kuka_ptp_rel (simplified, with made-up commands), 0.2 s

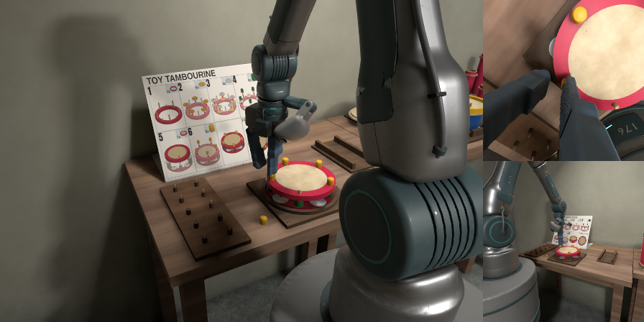R joints -3 18 127 0 35 -124, 445 19 83, 1 0 -100, -79 -61 0, 19. Torso joints 46. Camera -230 273 491, 85 -23 -48, -27 -96 -1

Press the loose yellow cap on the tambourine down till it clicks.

PTP_REL {A1 -0.02, A2 1.07, A3 0.07, A4 0.00, A5 -1.08, A6 0.02}
